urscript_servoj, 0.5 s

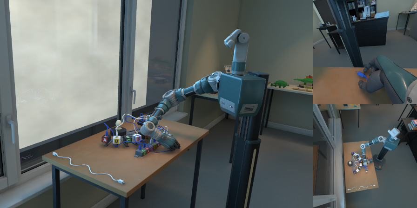R joints 50 45 -81 83 113 -99 -67, 305 -181 17, -65 -30 -70, -46 89 5, 17, tips 15 25 124, 15 70 125, 6 43 74, -10 40 66, -21 39 60. Torso joints 733. Base. Camera 1035 1228 714, -37 -89 -26, -93 36 7
servoj([0.8715, 0.7813, -1.4218, 1.4572, 1.9638, -1.7263, -1.1670])
rq_move(210)
set_thumb([0.015, 0.025, 0.124])
set_index([0.015, 0.070, 0.125])
set_middle([0.006, 0.043, 0.074])
set_ring([-0.010, 0.040, 0.066])
set_little([-0.021, 0.039, 0.060])
set_torso([0.733])
set_base([0.000, 0.000, 0.0000])

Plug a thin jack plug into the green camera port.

servoj([0.8632, 0.7684, -1.4241, 1.4315, 1.9538, -1.7232, -1.1841])
rq_move(211)
set_index([0.015, 0.068, 0.125])
set_middle([0.006, 0.044, 0.074])
